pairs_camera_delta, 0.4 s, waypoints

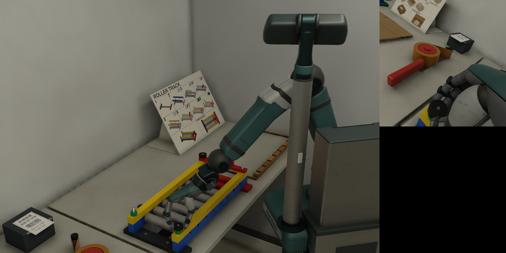R -34 304 1395, -6 100 6, -98 -7 21, 22, tips 10 29 123, 25 65 126, 6 66 125. Base. Camera 955, -2 -91 -41

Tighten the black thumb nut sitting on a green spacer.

position x=+0 y=+0 z=+0 rotation rx=+9.1 ry=-9.5 rz=-5.6 grip=+13 thumb thumb_x=+1 thumb_y=-8 thumb_z=+0 index index_x=+0 index_y=+8 index_z=+0 middle middle_x=+0 middle_y=+8 middle_z=+0
